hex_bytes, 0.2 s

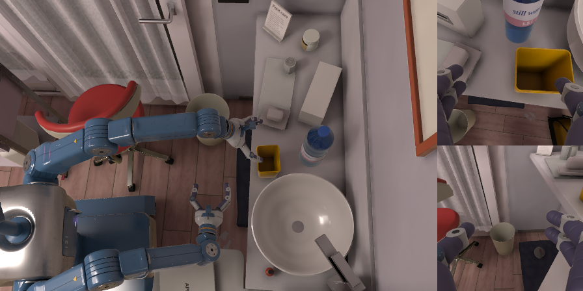R -111 1374 285, 4 31 95, 100 0 -4, 90, tips 0 -54 146, 12 53 147, -12 53 147. L 51 1265 421, 64 77 2, 3 0 -100, 114, tips 0 66 145, 12 -65 146, -12 -65 147. Camera 1416, -6 95 30, 100 6 0

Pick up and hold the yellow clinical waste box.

8008008008008008004918008008008008008008008008007E588C7F47FA7D07FB18D800800800800800800800800800
